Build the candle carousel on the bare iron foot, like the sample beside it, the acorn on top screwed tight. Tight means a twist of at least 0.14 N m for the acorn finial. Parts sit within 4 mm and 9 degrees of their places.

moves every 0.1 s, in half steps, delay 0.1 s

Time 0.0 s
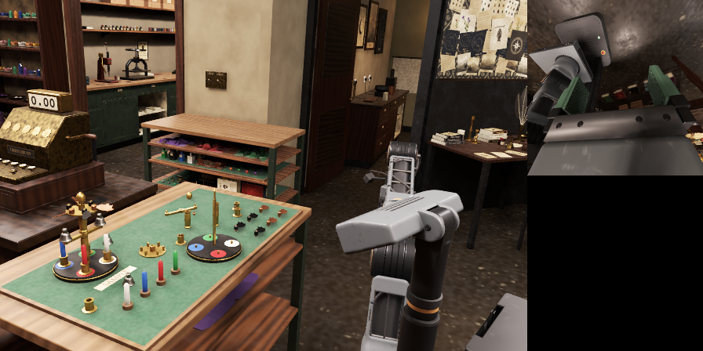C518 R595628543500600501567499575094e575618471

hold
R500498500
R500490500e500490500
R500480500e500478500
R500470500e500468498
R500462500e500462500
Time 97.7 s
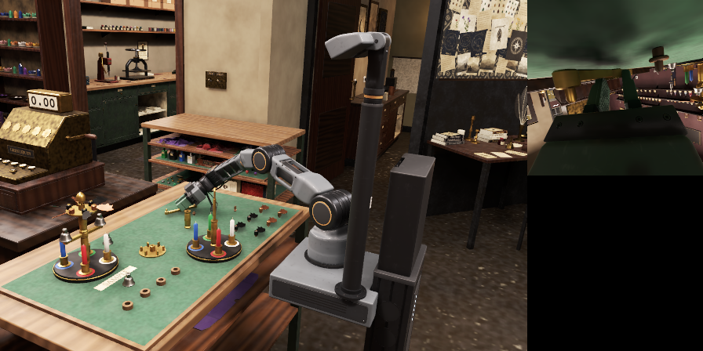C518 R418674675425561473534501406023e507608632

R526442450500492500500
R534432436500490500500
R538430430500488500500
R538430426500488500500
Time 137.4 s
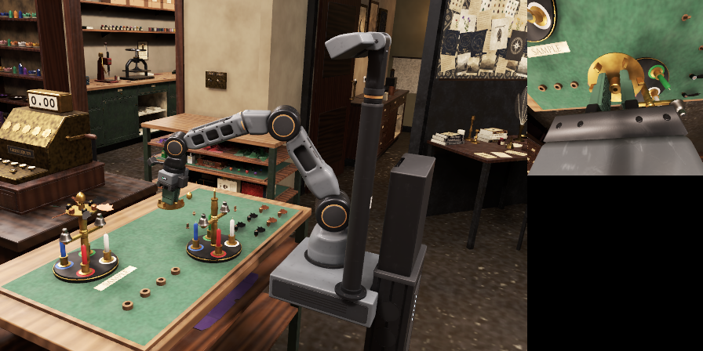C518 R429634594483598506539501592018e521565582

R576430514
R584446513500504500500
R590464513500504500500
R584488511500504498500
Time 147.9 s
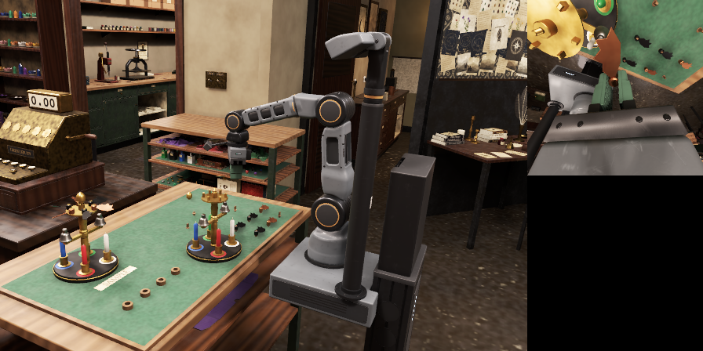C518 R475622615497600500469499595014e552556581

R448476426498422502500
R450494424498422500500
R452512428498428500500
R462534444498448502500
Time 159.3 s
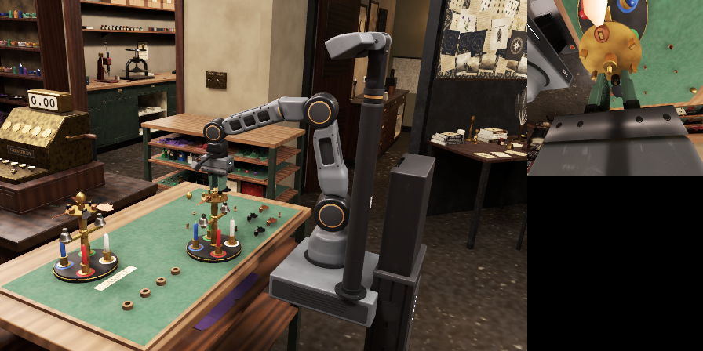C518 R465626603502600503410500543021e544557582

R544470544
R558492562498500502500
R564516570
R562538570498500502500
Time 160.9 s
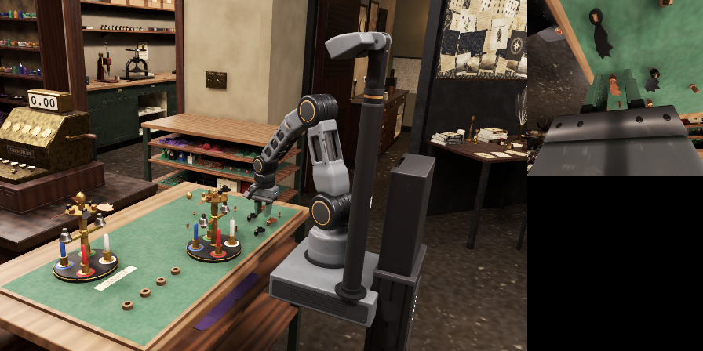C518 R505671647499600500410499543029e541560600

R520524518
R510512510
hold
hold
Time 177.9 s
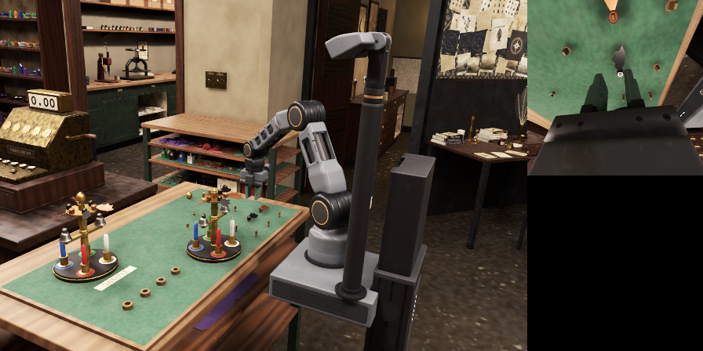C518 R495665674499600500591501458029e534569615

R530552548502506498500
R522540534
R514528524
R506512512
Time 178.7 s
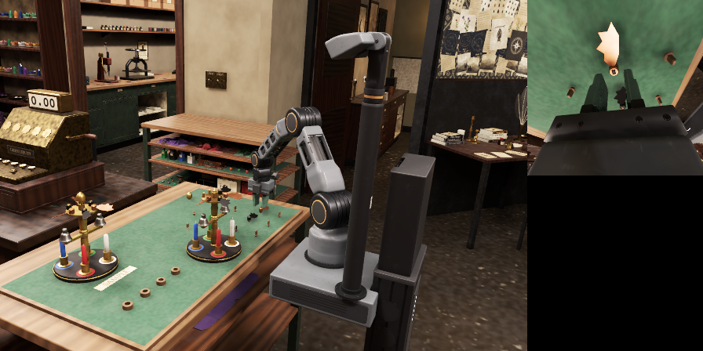C518 R501674682500600501590501456029e533574622

R500510500
R500516500
R500520500
R500520500
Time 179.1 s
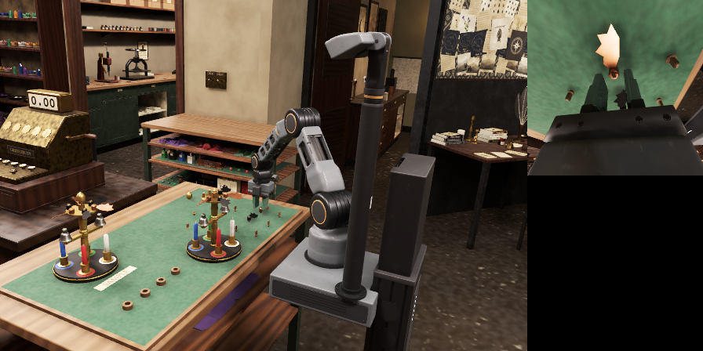C518 R501677682500600501590501456029e532575624

R500518500500498500472
R500512500
hold
hold
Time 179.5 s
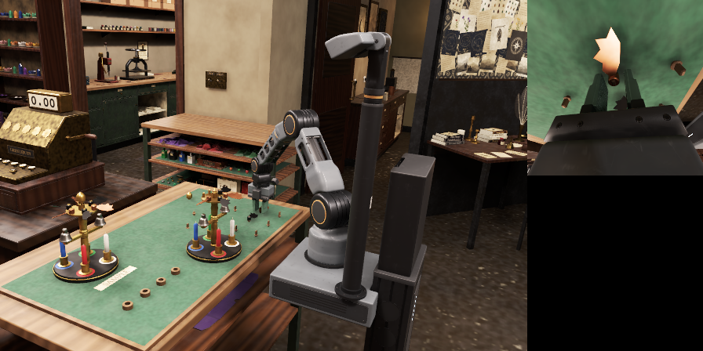C518 R501680682500600501590500457025e532577625

R500500500
hold
hold
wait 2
R500486498
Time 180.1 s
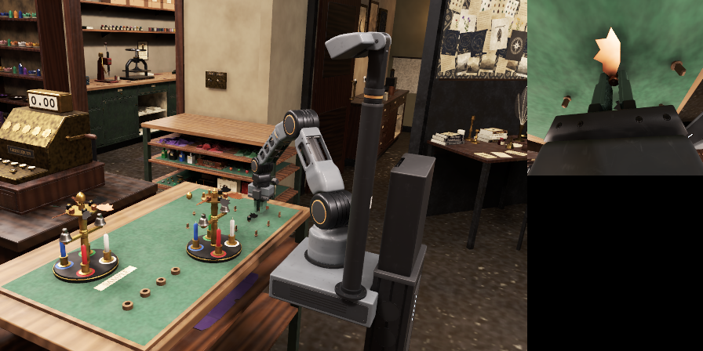C518 R501680682500600501590501457014e532576625

R498472496
R492460490500498500500
R486452478500494500500
R472438462500486500500
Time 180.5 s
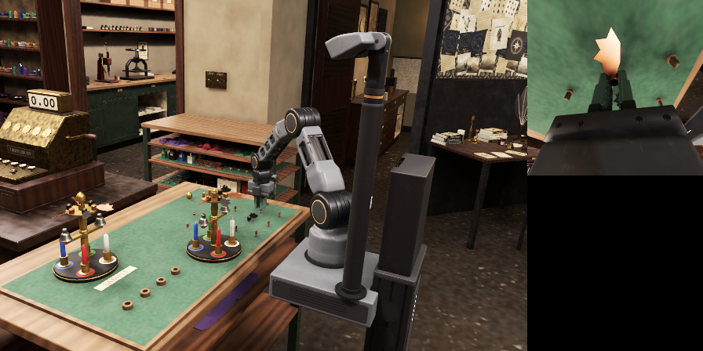C518 R499674681500600501591501458014e533573620

R462430446500480500500
R458428436500476500500
R456428434500474500500
R456430434500474500500
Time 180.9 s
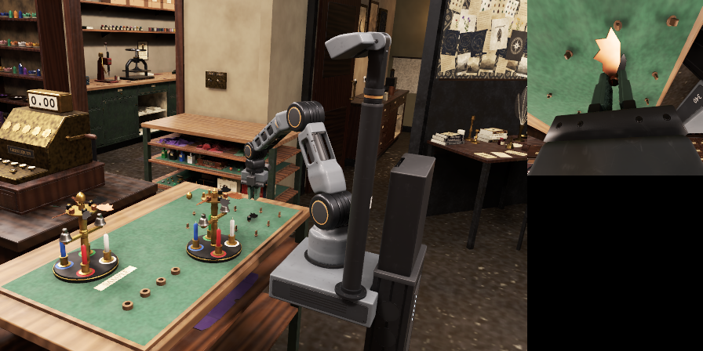C518 R491659669499600502596501472014e535565608

R454432432500472500500
R454434430500470500500
R456436428500470500500
R454440428500468500500
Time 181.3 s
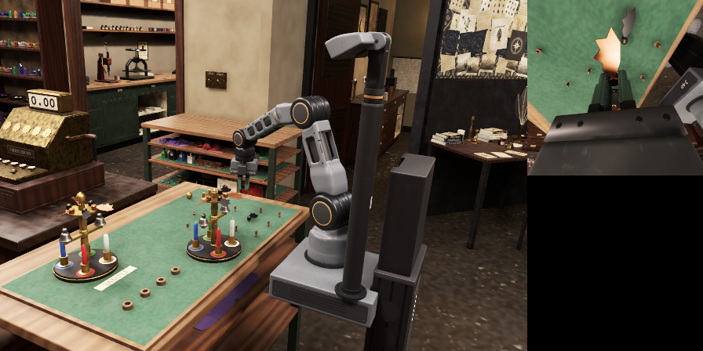C518 R481644654499600502600501493014e538561597

R454442424500466500500
R453448422500466500500
R453452420502464500500
R455458418502464500500
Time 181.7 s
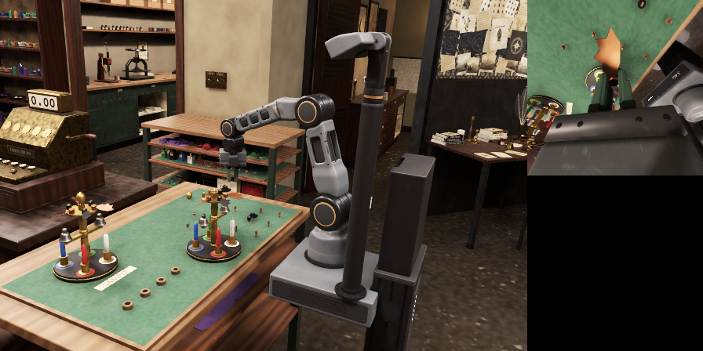C518 R471632637499600503598501519014e540559590

R457466416500464502500
R459478412500464502500
R463492410500464500500
R473504416500472500500
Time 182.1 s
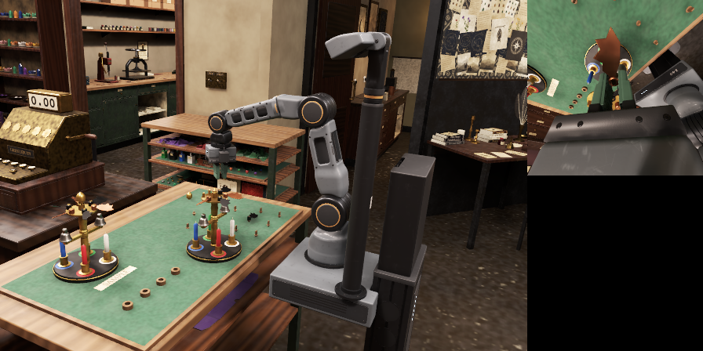C518 R462625618497600504589501545014e540558585

R484512430498482502500
R492516448498490502500
R494514466500496500500
R498508484
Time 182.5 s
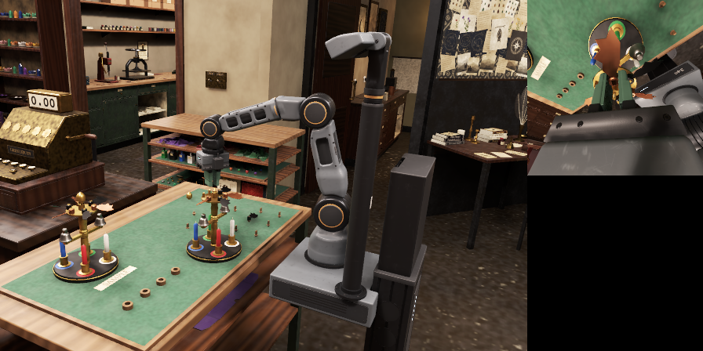C518 R459628604496600503583501556014e540558583

R500502496
hold
hold
hold
R500502500500498500500
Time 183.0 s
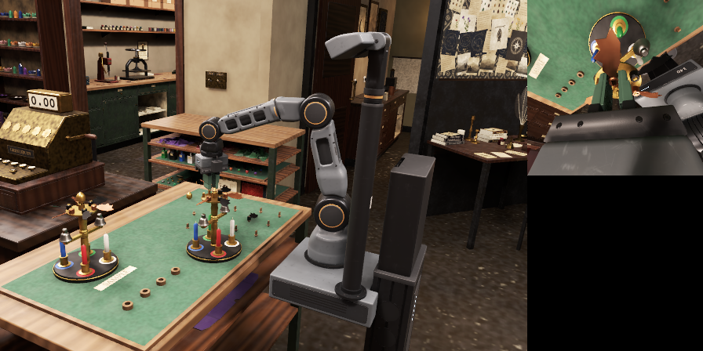C518 R459628603497600503583501556014e540558582

R500504500498496498500
R500506500
R498506500
R500508500
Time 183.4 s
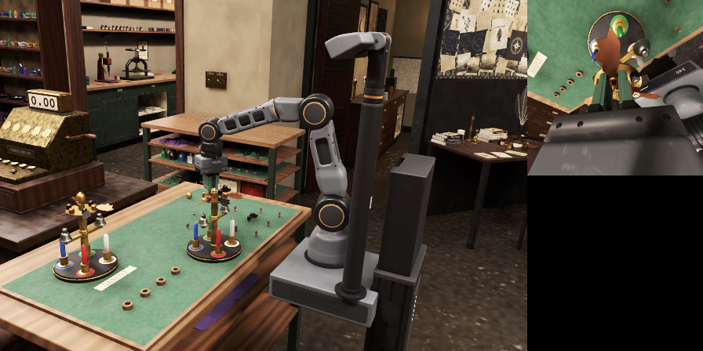C518 R459630603498600502582501557014e539558583

R500510500
R500512500
R500512500
R502512500
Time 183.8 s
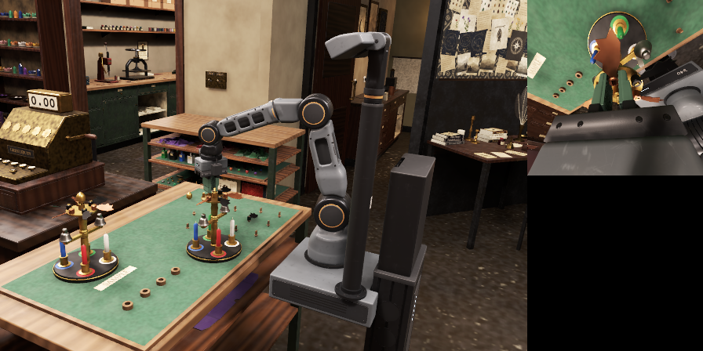C518 R458632603498600502582501557014e538558583

R502510500500502500500
R500510500500504500500
hold
R500504500500500500510
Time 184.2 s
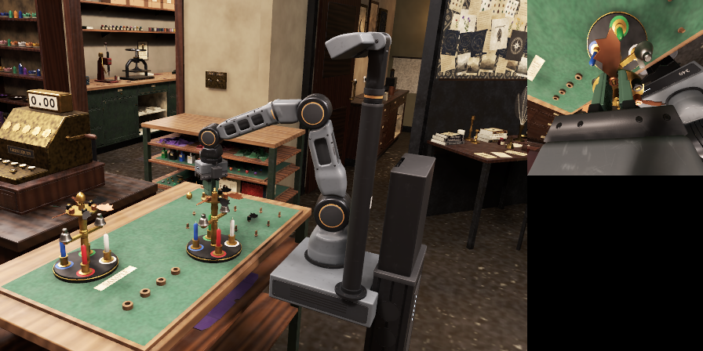C518 R458634603498600502583501556014e538558583

R500502500500500500507
hold
R500500500
hold
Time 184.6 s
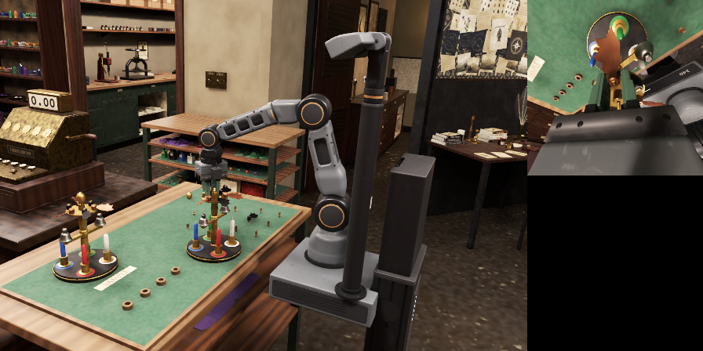C518 R459634603498600502583500556021e538558583

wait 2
R498488500
R498474498
R500462502500502500500
R504458510500506500508
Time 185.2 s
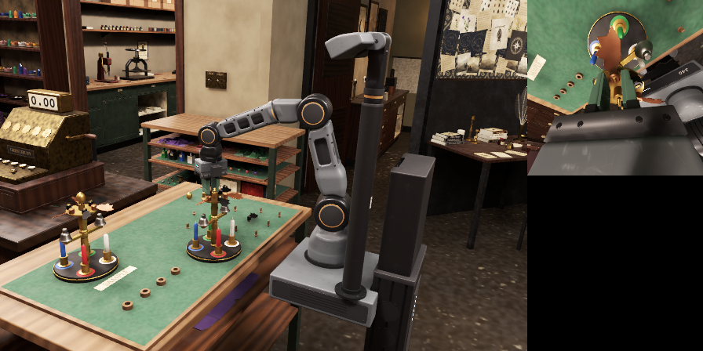C518 R458630603498600502583501556021e539558583

R514462538500524500500
R524474566498540500500
R529496586498550500500
R531518590498554498500
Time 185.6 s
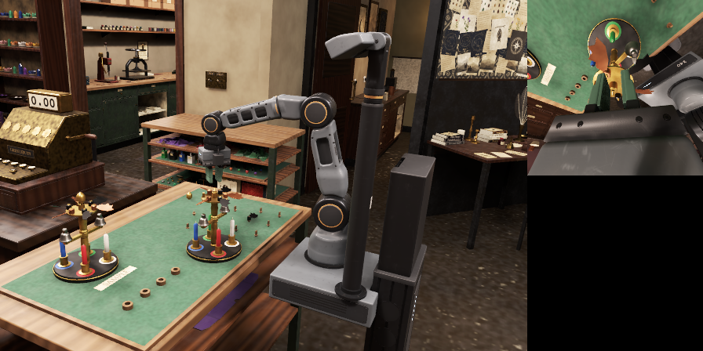C518 R462623613498600502593501537024e541558585

R533536588500554498500
R533548582500550500500
R532558576500546500500
R532566572500542500500
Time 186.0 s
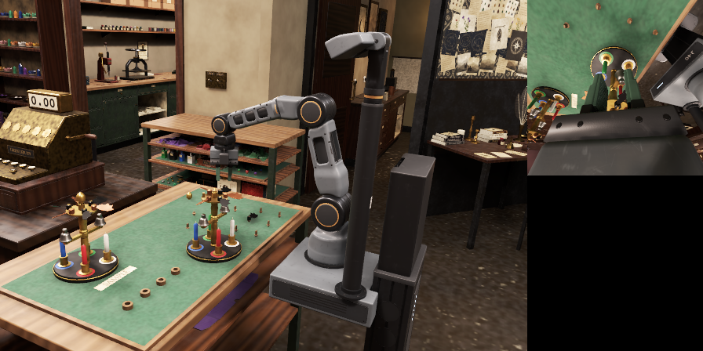C518 R469632631499600501600501498029e539559590

R532572566500536500500
R532574560500532500500
R534578554500528500500
R536582548500522500500
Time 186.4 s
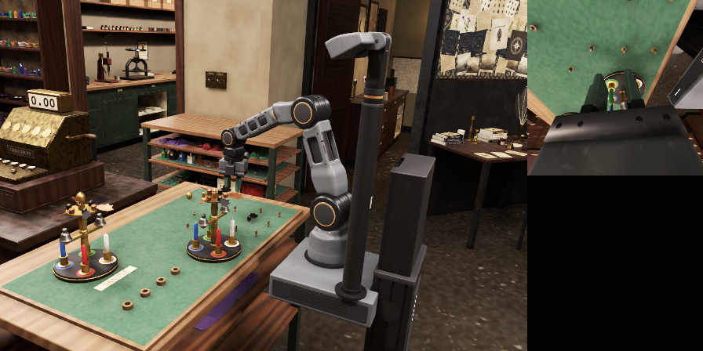C518 R476648646499600500596501471029e535562598

R536582544500518500500
R536582540500516500500
R536572534500510500500
R532560526502506500500
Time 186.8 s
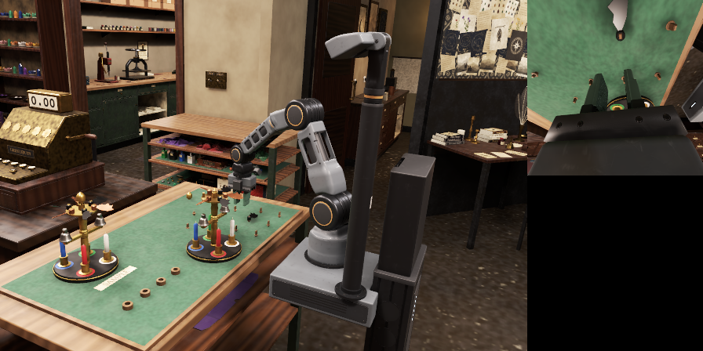C518 R484666655499600500591500459029e531566607

R524544516
R516530510
R508514506500500500500
hold
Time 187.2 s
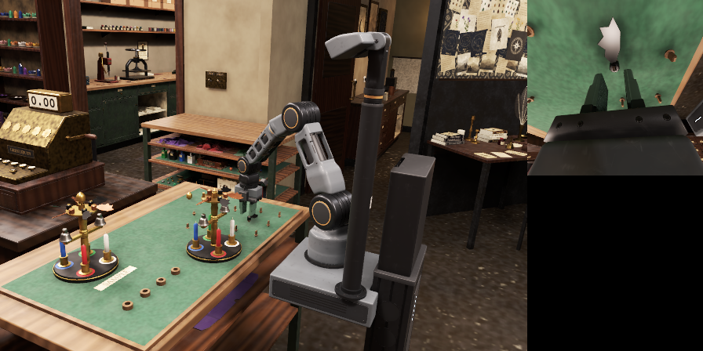C518 R489674659499600501590501457029e530568610

hold
hold
hold
R500504500
R500512500
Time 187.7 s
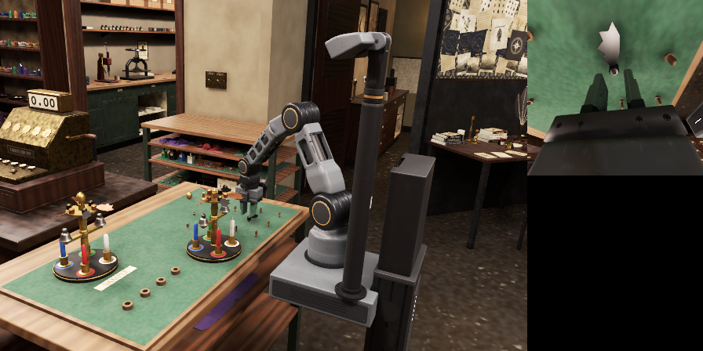C518 R489675659499600501590501457029e530568611

R500518500
R500520500
R500518500
R500516500500500500472
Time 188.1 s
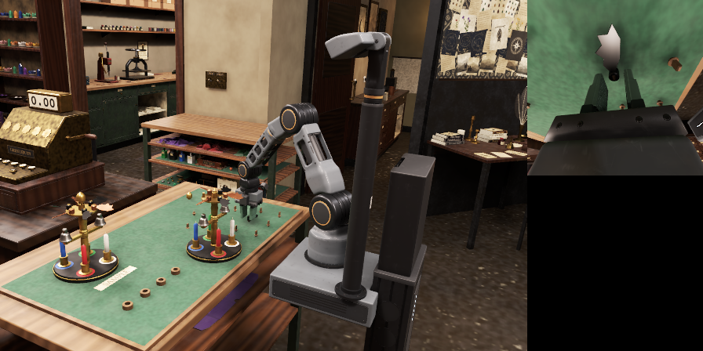C518 R489679659499600501590501457029e528570612

R500510500
R500506500
hold
hold
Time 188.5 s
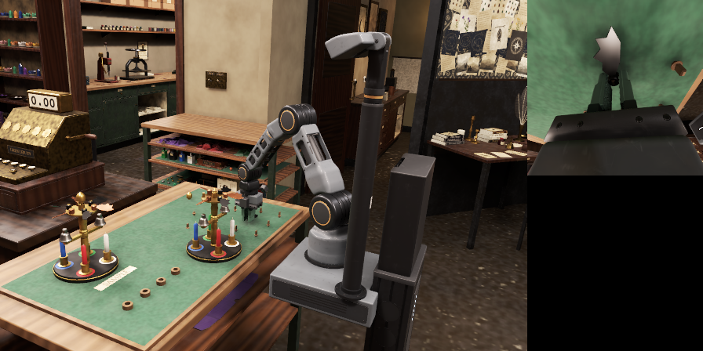C518 R489680659499600501590501457014e528570613

hold
hold
R500486500
R498470498
R496448496500496500500
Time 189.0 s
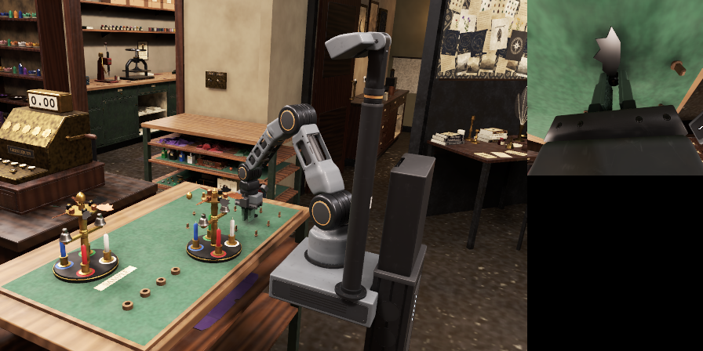C518 R489678659499600501590501457014e529569612

R490434492500490500500
R476418484500478500500
R464408474500464500500
R454406466502452500500
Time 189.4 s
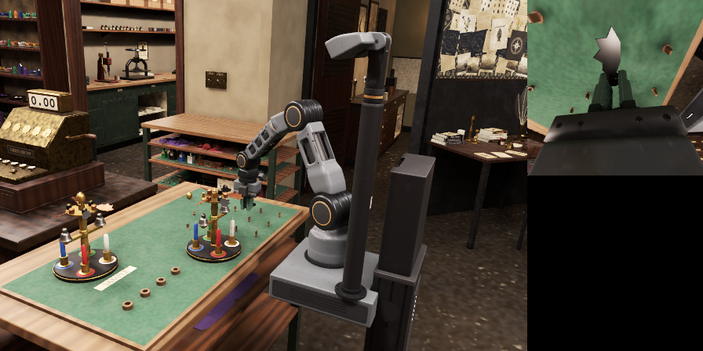C518 R485663656499600501595501469014e533564604

R450412458502444500500
R448418452500438500500
R446422448500434500500
R444428440502428500500
